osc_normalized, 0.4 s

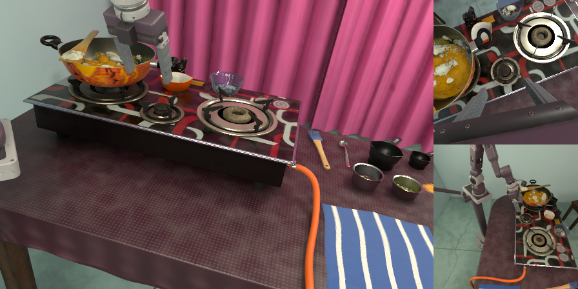R 462 112 251, 30 22 -93, 59 -81 0, 85. Camera 193 -589 535, 48 71 -52, 86 -50 11

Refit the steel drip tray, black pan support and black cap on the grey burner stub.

done
